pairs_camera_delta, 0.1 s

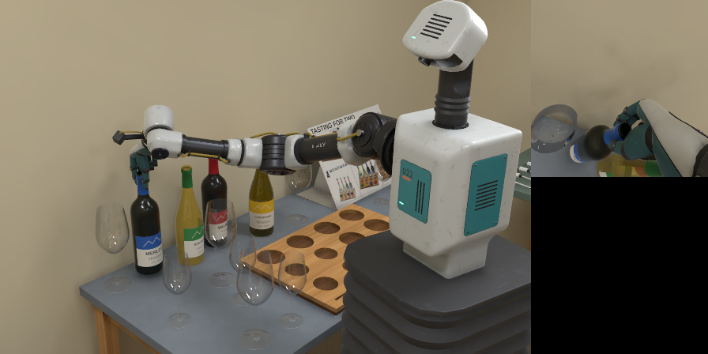R -334 13 1777, 0 92 38, -54 -32 78, 19, tips 16 32 126, 22 68 126, 3 65 125, -10 40 66, -22 39 60. Base. Camera 989, 0 -92 -39

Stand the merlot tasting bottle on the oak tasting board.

position x=+1 y=-35 z=-15 rotation rx=+0.2 ry=-0.2 rz=+0.3 grip=-15 thumb thumb_x=+1 thumb_y=+25 thumb_z=-9 index index_x=-1 index_y=-12 index_z=-3 middle middle_x=+2 middle_y=-12 middle_z=-5 ring ring_x=+0 ring_y=+0 ring_z=+0 little little_x=+0 little_y=+0 little_z=+0 | base forward=+0 left=+0 turn_left=+0.0
